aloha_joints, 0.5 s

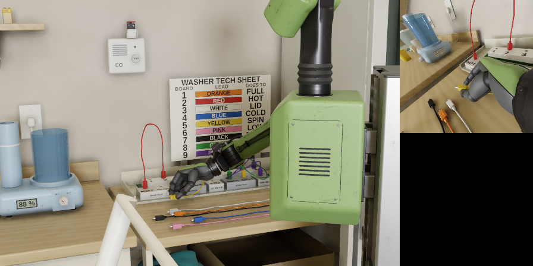R joints -33 87 79 26 141, 475 -500 40, 36 68 -64, 88 -47 -1, 4, tips 16 33 123, 16 60 124, 7 44 67, -10 42 59. Torso joints 648. Base. Camera 30 1053 542, 22 -96 -19, -97 -23 -1
[-0.580, 1.511, 1.378, 0.458, 2.464, 0.04, 0.016, 0.033, 0.123, 0.016, 0.060, 0.124, 0.007, 0.044, 0.067, -0.010, 0.042, 0.059, 0.648, 0.000, 0.000, 0.000]

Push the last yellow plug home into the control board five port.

[-0.408, 1.578, 1.270, 0.564, 2.439, 0.02, 0.016, 0.034, 0.123, 0.016, 0.059, 0.124, 0.007, 0.044, 0.067, -0.010, 0.042, 0.059, 0.647, 0.000, 0.000, 0.000]
